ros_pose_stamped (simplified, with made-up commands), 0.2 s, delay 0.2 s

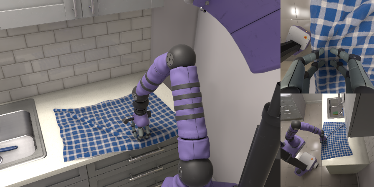R 287 -358 925, 0 0 -100, 57 -82 0, 14, tips 18 -15 146, 18 15 146, -18 15 146, -18 -15 146. Camera 168 629 1860, 10 -82 -57, -99 -12 0
pose: {position: {x: 0.2867, y: -0.3581, z: 0.9251}, orientation: {x: 0.955, y: 0.298, z: -0.001, w: 0.001}}
gripper: {position: 0.0141}
thumb: {thumb_x: 0.0182, thumb_y: -0.0147, thumb_z: 0.1464}
index: {index_x: 0.0184, index_y: 0.0154, index_z: 0.1461}
middle: {middle_x: -0.0184, middle_y: 0.0146, middle_z: 0.1463}
ring: {ring_x: -0.0184, ring_y: -0.0151, ring_z: 0.1463}

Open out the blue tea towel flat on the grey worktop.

pose: {position: {x: 0.3040, y: -0.3793, z: 0.9665}, orientation: {x: 0.953, y: 0.302, z: -0.001, w: 0.001}}
gripper: {position: 0.0421}
thumb: {thumb_x: 0.0182, thumb_y: -0.0314, thumb_z: 0.1465}
index: {index_x: 0.0184, index_y: 0.0315, index_z: 0.1461}
middle: {middle_x: -0.0184, middle_y: 0.0313, middle_z: 0.1462}
ring: {ring_x: -0.0184, ring_y: -0.0317, ring_z: 0.1465}
